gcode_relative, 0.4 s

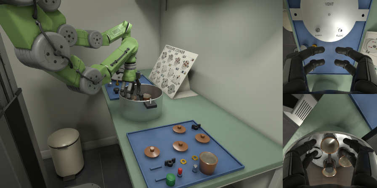R 427 127 81, 0 0 -100, 68 74 0, 70, tips 18 -43 146, 18 43 147, -18 43 147, -18 -43 146. L 503 531 146, 0 0 -100, 100 -1 0, 24, tips 18 20 131, 18 -20 131, -18 -20 131, -18 20 131. Base. Camera 225 -689 465, 28 87 -41, 95 -31 -1

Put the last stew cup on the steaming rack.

T1 G91 G1 X6.4 Y-23.4 Z54.2 A0.0 B0.0 C0.0 S72.5
T2 G91 G1 X0.0 Y0.0 Z0.0 A0.0 B0.0 C0.0 S24.2
